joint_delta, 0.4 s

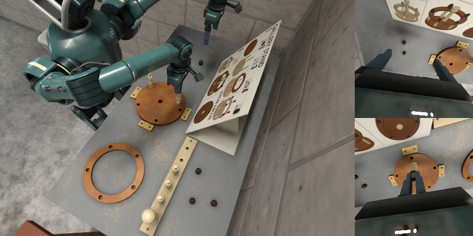R joints 123 6 -109 84 -55 82 -112, 436 24 190, 0 -1 -100, 1 -100 1, 10. L joints 122 57 -99 92 -72 108 -144, 449 329 251, -1 0 -100, 0 -100 0, 110. Torso joints 421. Base. Camera 637 -426 820, -20 45 -87, 90 44 2

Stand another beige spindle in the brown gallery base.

R511374534456530488583490
